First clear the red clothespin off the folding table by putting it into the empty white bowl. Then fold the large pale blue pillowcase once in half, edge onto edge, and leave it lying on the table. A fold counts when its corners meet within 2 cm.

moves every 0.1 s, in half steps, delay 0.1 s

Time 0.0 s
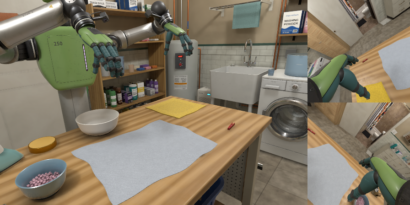C517 R462519401500600500579500439096t515488623i521606624m504606625r487607622l472604602e367501388 L524513481500600500420500560096t515512623i521394624m504394625r487393622l472396602e507478580

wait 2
Le495486503
Le489474504
L504504503t500497501i500503501m500503500r500503500l500502501e489482506
L513524511t500492501i500508501m500509500r500509500l500506503
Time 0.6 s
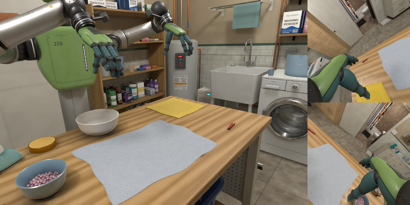C517 R461519401500600500579500439096t515488623i521606624m504606625r487607622l472604602e367501388 L524513481500600500420500560096t515512623i521394624m504394625r487393622l472396602e506475581

L523546522t500488501i500511501m500512500r500512500l500508504
L534564534t500488500i500512500m500512500r500512500
L540576535t500489500i500511500m500512500r500512500l501505502e512680509
L546586530t500488500i500511500m500512500r500512500l501508503
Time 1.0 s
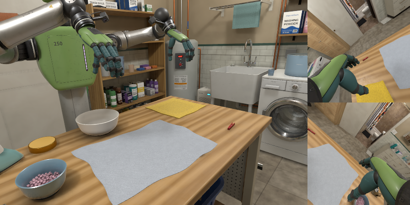C517 R461519401500600500579500439096t515488623i521606624m504606625r487607622l472604602e367501388 L530523486500600500420500560074t515498624i521409626m504408625r488408622l472404606e508501584

L551590522t500487500i500511500m500512500r500512500l500512502
L555586509t500488500i500511500m500512500r500512500l500515502
L561582494t500498500i500501500m500501500r500505500l500509500
L564572474t501487498i500507499m500503499r500504500l500507500
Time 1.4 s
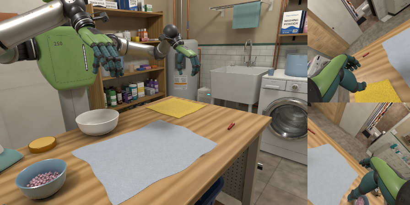C517 R461519401500600500579500439096t515488623i521606624m504606625r487607622l472604602e367501388 L541542489499600500420500560045t515483625i521423626m504423625r488423622l472420609e506521584

L565566460t500498500i500504500m500503500l500502500e519498469
L564556449499500498500t500501500i500501500m500502500r500502500l500502500e519548439
L561554437499502498500t500490498i500506499m500504499
L559550433t499500500i500501500m500502500
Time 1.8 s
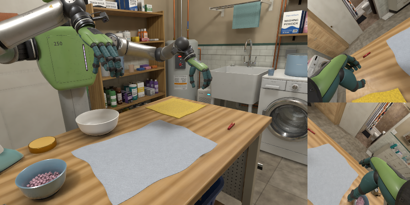C517 R462519401500600500579500439096t515488623i521606624m504606625r487607622l472604602e367501389 L554556480499600500421499561040t515480624i521426625m504425625r488426622l472424609e510528572

L559548433t500494499i500504499m500502500
L559546433499502498500t500505501i500498501m500500501
L558546434t500504501
L555546438
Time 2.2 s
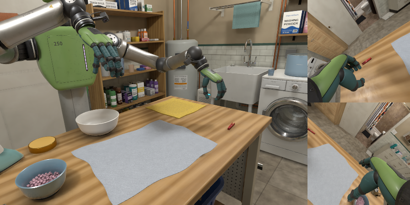C517 R462519401500600500579500439096t515488623i521606624m504606625r487607622l472604602e367501388 L567566466500600500422499562034t515477624i521428625m504427625r488426622l472424609e511538553

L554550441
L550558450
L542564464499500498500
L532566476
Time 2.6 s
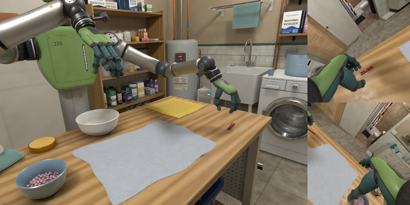C517 R461519401500600500579500439096t515488623i521606624m504606625r487607622l472604602e367501388 L578578454500600500422499562037t515479625i521427626m504427625r488426622l472424609e511542537

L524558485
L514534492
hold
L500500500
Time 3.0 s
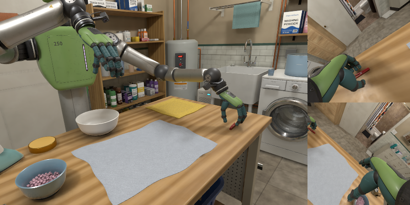C517 R462519401500600500579500439096t515488623i521606624m504606625r487607622l472604602e367501388 L582588451500600500422500563037t515479625i521427626m504427625r488426622l472424609e510544532

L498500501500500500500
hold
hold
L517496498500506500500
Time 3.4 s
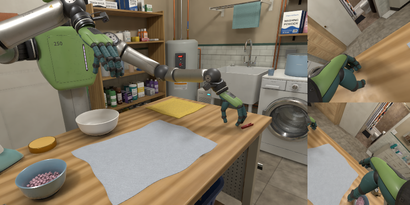C517 R461519401500600500579500439096t515488623i521606624m504606625r487607622l472604602e367501388 L582588451500600500422500563037t515479625i521427626m504427625r488426622l472424609e510544533

L535492497500512500500
L550492496500518500500
L557496496500520500500
L555500497500520500500
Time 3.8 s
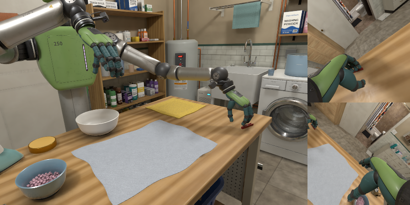C517 R461519401500600500579500439096t515488623i521606624m504606625r487607622l472604602e367501388 L592587450500600500430500572037t515479625i521427626m504427625r488426622l472424609e512538523

L548504496499518498500
L529506498
L509504500502504499500
hold
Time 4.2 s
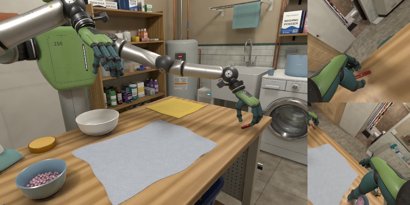C517 R461519401500600500579500439096t515488623i521606624m504606625r487607622l472604602e367501388 L598587449500600500437500577037t515479625i521427626m504427625r488426622l472424609e513529512

hold
L501502502
hold
L502502499500504496500
L503506496500512487500
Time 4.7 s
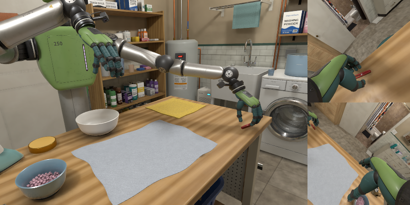C517 R461519401500600500579500439096t515488623i521606624m504606625r487607622l472604602e367501388 L598587449501600500438501578037t515479625i521427626m504427625r488426622l472424609e513529512

L504510495499518482500
L503516496501518486500
L503522496500512491500
L501524497
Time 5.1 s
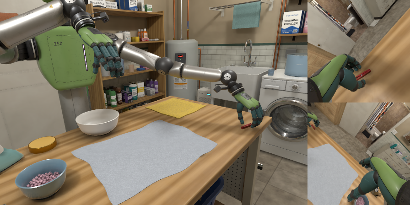C517 R461519401500600500579500439096t515488623i521606624m504606625r487607622l472604602e367501388 L600590448512599499448507585038t515480625i521427626m504427625r488426622l472424609e512532513

L500522500
L499524503
Lt500497500
hold
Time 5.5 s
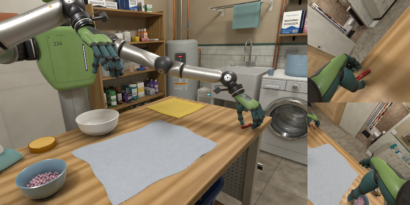C517 R461519401500600500579500439096t515488623i521606624m504606625r487607622l472604602e367501388 L600590448512599499448507585039t515481624i521427626m504427625r488426622l472424609e512530511

Lt500497500
L499518503t500495500i500506500m500505500r500505500l500504500
L502508504i500507500l500505500
L505500502t500495500i500507500m500506500r500505500l500505500
Lt500495500i500507500m500506500r500505500l500505500
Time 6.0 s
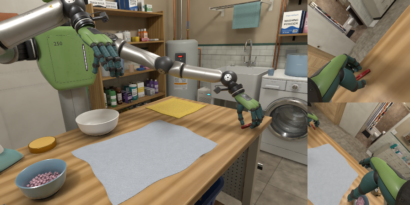C517 R462519401500600500579500439096t515488623i521606624m504606625r487607622l472604602e367501388 L600590449512599500448506585030t515478624i521434626m504432626r488431622l472429609e512530511

Lt500495500i500507500m500506500r500505500l500505500
Lt500496500i500507499m500506500r500505500l500505500
Lt500495500i500507499m500506500r500505500l500505500
Lt500495500i500506500m500506500r500505500l500505500
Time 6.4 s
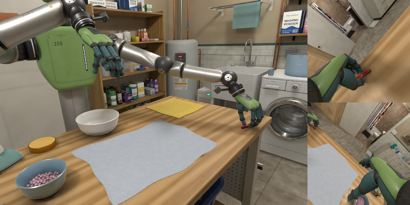C517 R461519401500600500579500439096t515488623i521606624m504606625r487607622l472604602e367501388 L600590448512599499448507585017t515473624i521443625m504440626r488437622l472435609e512530511

Lt500495500i500505500m500506500r500505500l500505500
Lt500495500i500505500m500506500r500505500l500505500
Lt500499500i500502500r500506500l500506500
Lt500494498i500504498m500501498r500509500l501509500
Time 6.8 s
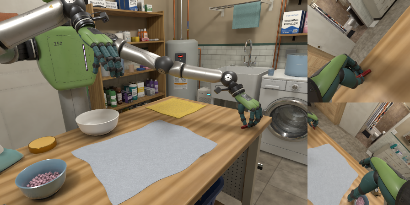C517 R461519401500600500579500439096t515488623i521606624m504606625r487607622l472604602e367501388 L600590448512599499448507585009t515470625i521447626m504446626r488444622l472442609e512530511

Lt501488496i499506497m500501498
Lt501484495i499507497m500502498
Li499508497r500503499
Li500510496m500504498l500501500
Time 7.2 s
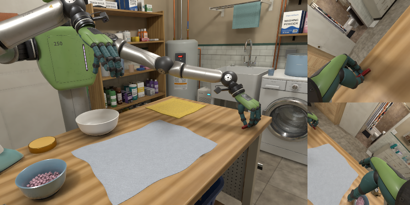C517 R461519401500600500579500439096t515488623i521606624m504606625r487607622l472604602e367501388 L600590448512599499448507585007t515467624i521446626m504446625r487450622l473449609e512530511

L500496500r501503498
L500488500m500503499
L498476501
L494462501t501493498i499505498l500501500
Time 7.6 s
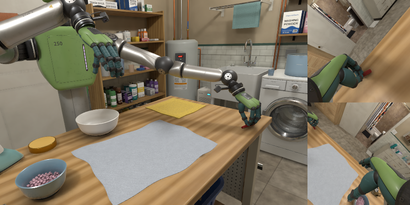C517 R461519401500600500579500439096t515488623i521606624m504606625r487607622l472604602e367501388 L600588448512599499448507585000t515459622i521452623m504449624r488453620l473450609e512531513

L487450500t501497500i499502500m500501500r500498501l500497500
L475442500t500506503i500496502m500498502r499497501l500497500
L470446500t501501502i500499501m500501501
L480470502t501499502m500501501
